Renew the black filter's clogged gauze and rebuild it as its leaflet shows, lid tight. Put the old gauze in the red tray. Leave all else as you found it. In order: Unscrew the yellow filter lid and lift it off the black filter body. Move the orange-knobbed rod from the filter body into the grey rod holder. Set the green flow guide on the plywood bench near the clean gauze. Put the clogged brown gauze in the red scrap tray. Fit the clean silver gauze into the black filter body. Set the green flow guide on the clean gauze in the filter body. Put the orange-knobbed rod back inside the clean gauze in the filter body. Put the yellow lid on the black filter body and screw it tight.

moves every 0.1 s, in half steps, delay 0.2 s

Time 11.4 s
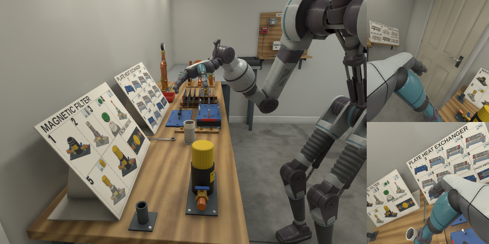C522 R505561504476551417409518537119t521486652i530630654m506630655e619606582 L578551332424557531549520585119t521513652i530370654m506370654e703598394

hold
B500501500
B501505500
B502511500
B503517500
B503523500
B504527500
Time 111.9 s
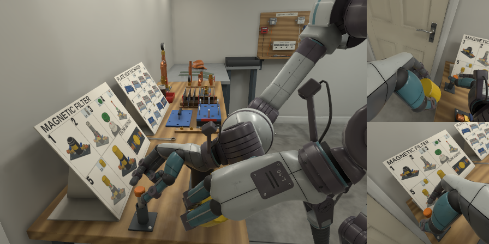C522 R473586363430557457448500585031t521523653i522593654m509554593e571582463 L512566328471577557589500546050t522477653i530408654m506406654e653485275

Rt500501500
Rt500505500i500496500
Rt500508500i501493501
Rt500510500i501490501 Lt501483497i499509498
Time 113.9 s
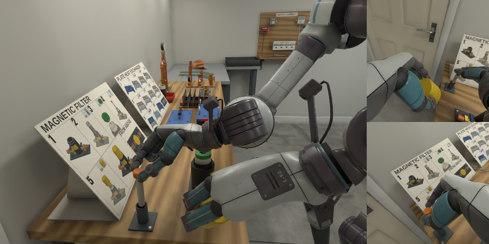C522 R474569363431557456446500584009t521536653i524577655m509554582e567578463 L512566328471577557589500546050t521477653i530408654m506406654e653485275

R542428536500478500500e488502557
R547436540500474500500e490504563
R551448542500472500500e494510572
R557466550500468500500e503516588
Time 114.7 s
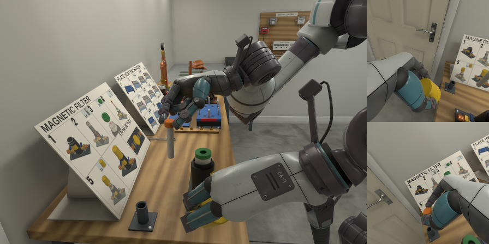C522 R495548379452557433419500558010t521536653i524577655m509555580e566583495 L512566328471577557589500546050t521477653i530408654m506406654e653485275

R561510552500464497500e523502610
R543514538500474497500
R526516521499484498500
R510516507
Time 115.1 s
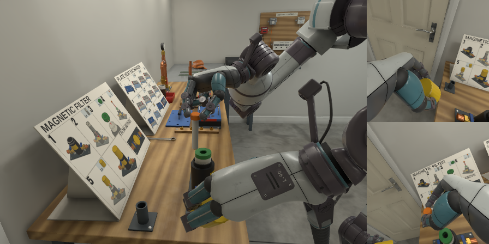C522 R508549389469557424407499538010t521536653i524577655m509555580e570584512 L512566328471577557589500546050t521477653i530408654m506406654e653485275

hold
hold
hold
hold
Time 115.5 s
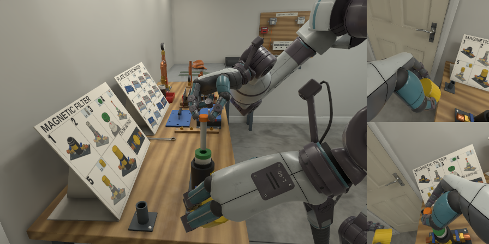C522 R511551391475557422405500531010t521536653i523577655m509555580e572584519 L512566328471577557589500546050t521477653i530408654m506406654e653485275

R500502500
R500504500
R500508500
R500508500
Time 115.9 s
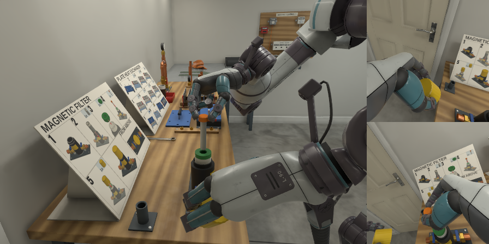C522 R511551391475557422405500531010t521536653i523577655m509555580e572584519 L512566328471577557589500546050t521477653i530408654m506406654e653485275

R500508500
R501508502t503508499m500501499
R501508502
R500508500
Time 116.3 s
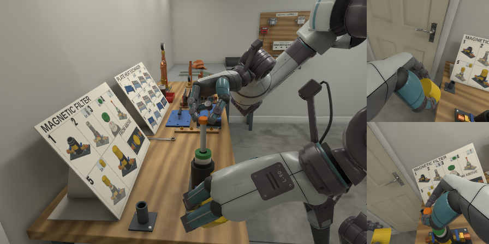C522 R511553391475557422405500531010t521536653i523577655m509555580e573585519 L512566328471577557589500546050t521477653i530408654m506406654e653485275

R500508500
R500508500
hold
hold
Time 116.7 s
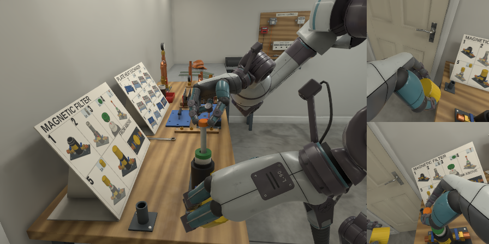C522 R511555391475557422405500531010t523536653i523578655m509556579e575586520 L512566328471577557589500546050t521477653i530408654m506406654e653485275

hold
R500516500e504500509
R500534500
R500554500
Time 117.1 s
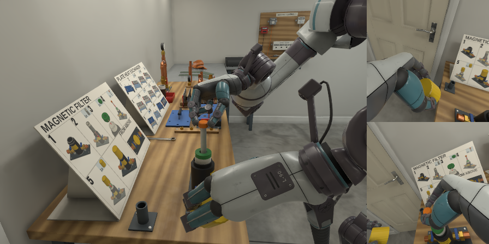C522 R511556391475557422405500531010t523536654i523578655m509556579e575586520 L512566328471577557589500546050t521477653i530408654m506406654e653485275

R502566499t500507498
R502566499e529516518
R502558499
R500538500
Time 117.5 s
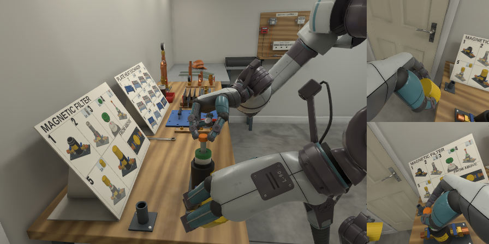C522 R511567391475557422405500531010t522536653i523578655m509556579e580589523 L512566328471577557589500546050t521477653i530408654m506406654e653485275

R502524499
hold
R500504500
hold
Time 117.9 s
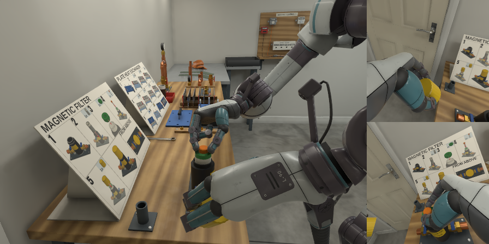C522 R511574391474557422405500531010t522536653i524577655m509556579e584591525 L512566328470577557589500546050t521477653i530408654m506406654e653485275

hold
R500500500500500500500
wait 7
L501500504499498498500
Rt500503499i500497499 L500498523494488495500
R500498500t500499500i500501500 L499492546488476491500
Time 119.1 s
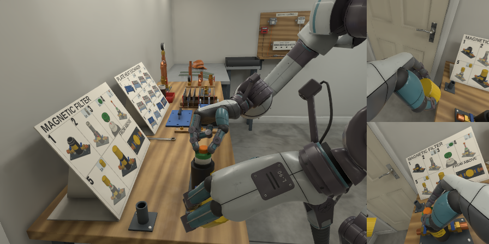C522 R511574391474557422405500531010t522536653i524577655m509556579e584591525 L512566328471577557589500546050t521477653i530408654m506406654e653485275

R498492501 L498488571483462488500
R498484504500498500500i500501500 L498482587480452483500e415492524
R496476521502496499500t500499500i500501500 L495480596477448480500e374472542
R492472546502492499500t500498500i499503500m500499502 L492480599476448478500e347460562
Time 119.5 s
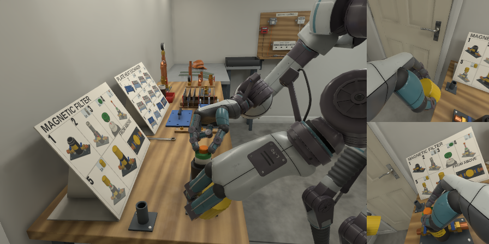C522 R511574391474557422405500531012t522535653i523579655m509556579e584591525 L512565335467582547581498559050t521477653i530408654m506406654e649488275

R488482577500486500500t500495500i499506500m500499507 L494488599479448476500e336460581
R484486599498482501500t500492500i499509500 L493480600482446473500e333456600
R485496614499480498500t500494500m500497506 L495484596484448469500e341468612
R484492612500478500500m500498505 L492482596487450470500e352474623
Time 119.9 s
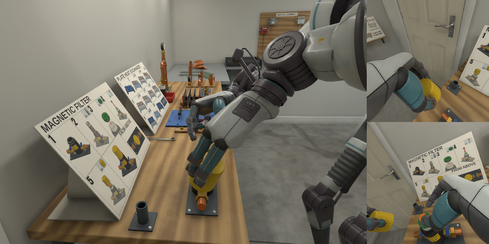C522 R510569399478558421403499526015t522533653i523582655m509555581e581585535 L510562353467592522553499585050t521477653i530408654m506406654e621482286

R486498595502482499500m499500507 L494488592489448468500e368482627
R490498570499486498500 L493486590493448468500e383490628
R494500539499492498500m500501503 L492490586497452470500e402480626
L494500575497458472500e422468619
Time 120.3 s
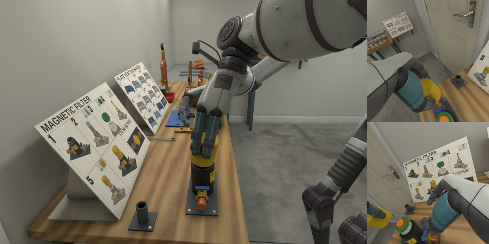C522 R507568421489558419401499513023t521527653i522589655m509553589e585569563 L510559372481598505518499598050t521477653i530408654m506406654e592477309

L496516551498470481500e446462595
L498534527499484488500e468474564
L500542507499494496500e483482538
L501542502e492494519
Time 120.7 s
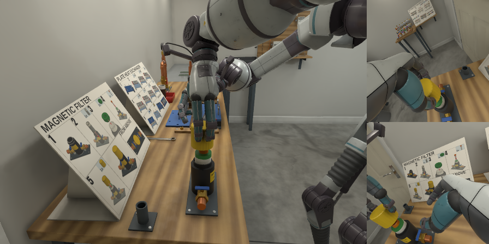C522 R507567426492557418400500510024t521527653i522589655m509554592e586564569 L509559387498600500488500599050t521477653i530408654m506406654e576472332

L502536499
L500526500t500480497
L500516500
hold
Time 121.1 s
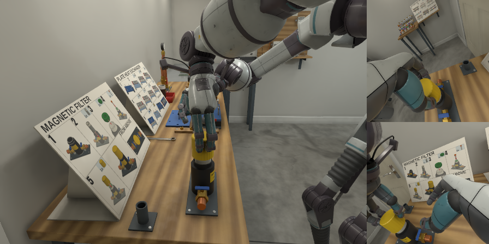C522 R507567426492557418400500510024t521527653i522589655m509554592e586564569 L509568388500600499485501599050t521477653i530408654m506406654e573470337

hold
hold
Lt501482496i500510498
L501504502
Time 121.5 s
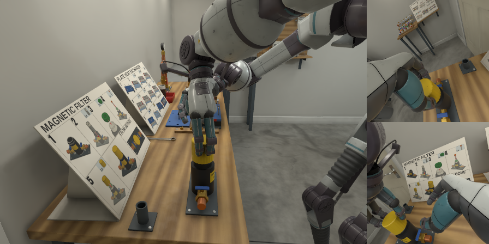C522 R507567426492557418400500510024t521527653i522589655m509554592e586564569 L509570388500600499486501599050t520477653i530408654m506406654e573472337

L501508502
L501510502
L500508500t502479496i499511498
L500508500
